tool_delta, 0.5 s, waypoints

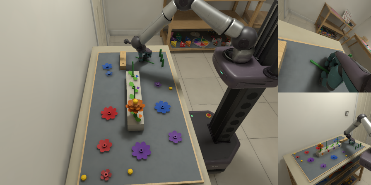R 46 814 1114, 0 100 0, 51 0 86, 10, tips 17 29 106, 18 64 108, 6 43 73, -10 40 64, -21 39 58. Base. Camera 819, 1 72 70, 100 -2 0

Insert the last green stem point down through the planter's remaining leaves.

R501499485500500493499t500501500i500500500m500500502r500500502l500500502 B500500500
